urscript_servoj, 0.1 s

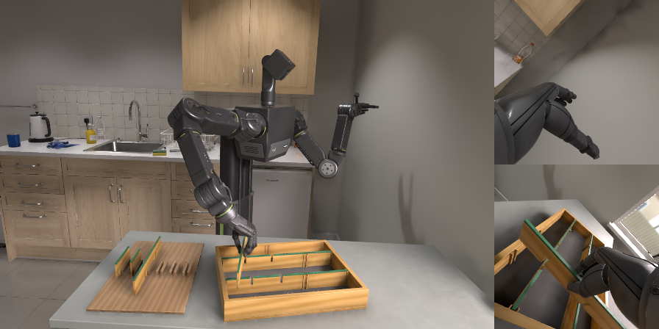R joints 33 108 -78 89 -19 43 83, 301 -568 111, -2 0 -100, 82 58 -2, 1, tips 12 31 105, 17 45 106, 3 45 104, -11 42 103, -23 41 91. L joints 39 -4 21 138 118 72 -92, 399 476 482, 77 63 3, 63 -78 0, 81, tips 13 10 103, 18 -89 104, 3 -90 105, -11 -90 102, -24 -88 86. Torso joints 800. Base. Camera 749 -1287 578, -51 82 -24, 85 53 3
servoj([0.5845, 1.8902, -1.3536, 1.5473, -0.3249, 0.7471, 1.4568]) # right
rq_move(251) # right
set_thumb([0.012, 0.031, 0.105]) # right
set_index([0.017, 0.045, 0.106]) # right
set_middle([0.003, 0.045, 0.104]) # right
set_ring([-0.011, 0.042, 0.103]) # right
set_little([-0.023, 0.041, 0.091]) # right
servoj([0.6882, -0.0692, 0.3722, 2.4021, 2.0582, 1.2490, -1.5995]) # left
rq_move(0) # left
set_thumb([0.013, 0.010, 0.103]) # left
set_index([0.018, -0.089, 0.104]) # left
set_middle([0.003, -0.090, 0.105]) # left
set_ring([-0.011, -0.090, 0.102]) # left
set_little([-0.024, -0.088, 0.086]) # left
set_torso([0.800])
set_base([0.000, 0.000, 0.0000])

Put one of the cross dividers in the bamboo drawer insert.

servoj([0.5682, 1.7822, -1.2578, 1.4259, -0.4502, 0.9330, 1.3736]) # right
rq_move(255) # right
set_thumb([0.012, 0.040, 0.102]) # right
set_index([0.017, 0.040, 0.103]) # right
set_middle([0.003, 0.044, 0.104]) # right
set_ring([-0.011, 0.040, 0.102]) # right
servoj([0.6880, -0.0690, 0.3728, 2.4030, 2.0586, 1.2491, -1.5998]) # left
set_base([0.000, 0.000, -0.0001])
